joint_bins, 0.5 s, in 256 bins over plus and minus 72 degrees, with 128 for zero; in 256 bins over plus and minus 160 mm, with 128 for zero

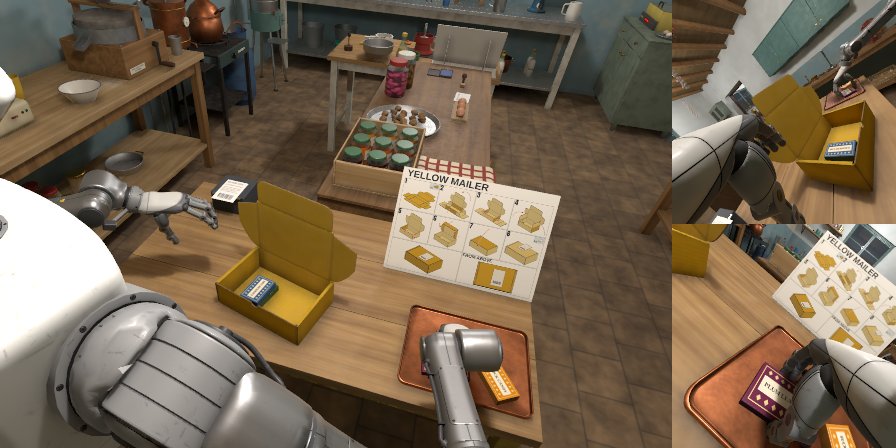R joints 16 54 -34 95 50 -42 8, 608 -403 21, 0 0 -100, 92 40 0, 66, tips 12 10 134, 25 92 136, 7 92 136, -11 92 131. L joints -3 60 -22 131 53 -31 -1, 504 259 174, 30 -30 -91, -64 64 -42, 95, tips 10 4 134, 25 -107 135, 6 -107 135, -11 -107 131. Torso joints 811. Base. Camera -33 -444 885, 68 37 -63, 51 -86 5

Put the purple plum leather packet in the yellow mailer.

130 136 131 144 132 118 134 124 128 130 127 128 126 128 128 126 127 128 128 128 128 128 128 128 128 128 128 233 128 128 128 128 128 128 128 128 128 128 128 128 128 128 128 128
